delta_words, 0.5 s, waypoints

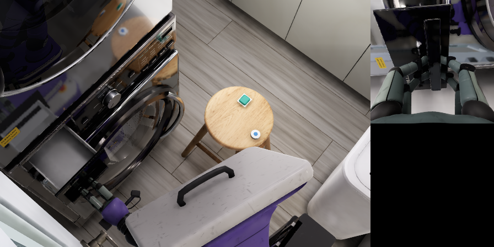R -239 1254 352, -76 2 66, 2 100 -1, 13, tips 18 -13 143, 18 16 145, -18 18 145, -18 -11 142. Camera 2112, 3 91 41, 100 -4 0

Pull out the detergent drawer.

R right 25 up 1 near 21 tipaway 0 close 13t500515493i500470484m500469483r500523488
